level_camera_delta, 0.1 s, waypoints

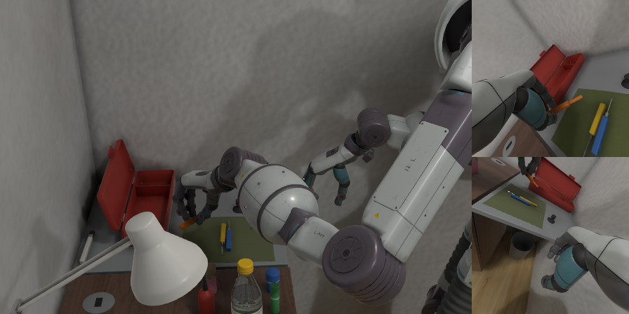R 217 1009 1628, 0 100 0, -97 0 26, 46, tips 21 25 153, 30 92 154, 6 91 154. L -140 938 1454, -23 97 7, 78 23 -58, 9, tips 22 -40 152, 30 -69 154, 6 -70 154. Base. Camera 1043, -2 47 88, 100 4 0

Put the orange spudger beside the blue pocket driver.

R501500500500500500499t500500500i500500500m500500500 L570511524508458509491t501489498i500508498m500503499
